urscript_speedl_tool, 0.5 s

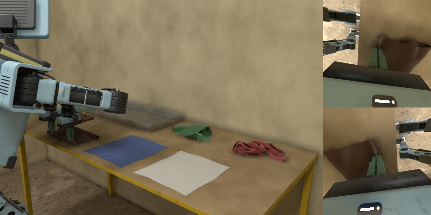R -446 544 1423, 0 100 0, -65 1 -76, 2. L -575 544 1529, 0 100 -1, 65 0 76, 2. Base. Camera 1366, 0 26 97, 100 -1 0

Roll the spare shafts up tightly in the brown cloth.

speedl(in_tool([0.000, 0.000, 0.000, 0.00, 0.00, 0.00]), a=5) # right
rq_move(217) # right
speedl(in_tool([0.000, 0.000, 0.000, 0.01, 0.01, 0.00]), a=5) # left
rq_move(210) # left
set_base([0.000, 0.000, 0.000])
